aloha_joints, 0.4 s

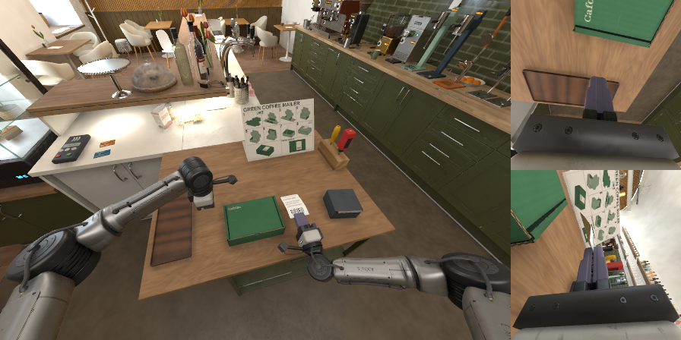R joints 56 48 -105 115 -49 -72 25, 514 -191 1024, 99 14 0, 0 0 100, 0. L joints 70 30 -73 92 73 -97 -23, 559 138 1080, 0 0 -100, -99 -16 0, 0. Torso joints 472. Base. Head -4 49. Camera 238 -6 1619, 66 -5 -75, -7 -100 0
[1.228, 0.527, -1.281, 1.600, 1.278, -1.687, -0.402, 0.00, 0.981, 0.846, -1.826, 2.007, -0.848, -1.258, 0.435, 0.00, 0.472, 0.000, 0.000, 0.000, -0.074, 0.848]

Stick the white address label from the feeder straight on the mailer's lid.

[1.239, 0.409, -1.299, 1.481, 1.254, -1.673, -0.401, 0.00, 0.945, 0.605, -1.799, 1.951, -0.786, -1.391, 0.304, 0.00, 0.472, 0.000, 0.000, 0.000, -0.073, 0.848]
